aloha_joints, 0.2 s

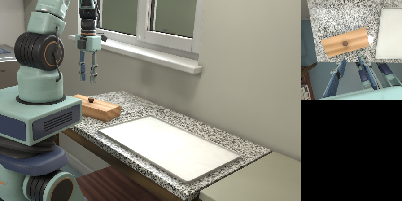R joints -1 24 22 113 -11 46 32, 444 143 184, -1 0 -100, -6 -100 0, 45. Torso joints 372. Base. Camera -702 -750 557, 85 43 -31, 47 -88 6
[-0.013, 0.412, 0.380, 1.967, -0.200, 0.805, 0.566, 0.33, 0.372, 0.000, 0.000, 0.000]

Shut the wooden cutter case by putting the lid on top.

done
